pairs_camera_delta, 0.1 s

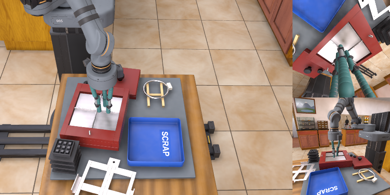R -155 37 1245, -5 69 72, -11 72 -69, 23. Base. Camera 1895, 5 -68 -73

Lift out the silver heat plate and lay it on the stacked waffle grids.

position x=+0 y=+2 z=+2 | base forward=+0 left=+0 turn_left=+0.0
